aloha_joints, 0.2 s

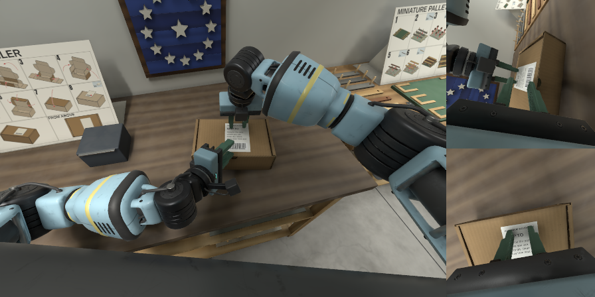R joints 103 8 -78 71 65 -89 54, 604 -12 94, 19 1 -98, 11 -99 1, 30. L joints 72 33 -81 127 -18 -65 -8, 487 11 112, 86 -44 -26, -30 -1 -95, 30. Torso joints 412. Base. Head 4 53. Camera 185 4 510, 60 4 -80, 7 -100 0
[1.256, 0.580, -1.422, 2.222, -0.321, -1.132, -0.139, 0.27, 1.805, 0.133, -1.358, 1.231, 1.140, -1.560, 0.947, 0.27, 0.412, 0.000, 0.000, 0.000, 0.071, 0.919]

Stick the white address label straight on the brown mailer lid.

[1.273, 0.783, -1.383, 2.338, -0.261, -1.051, -0.121, 0.46, 1.805, 0.173, -1.351, 1.343, 1.149, -1.599, 1.009, 0.27, 0.413, 0.000, 0.000, 0.000, 0.074, 0.918]
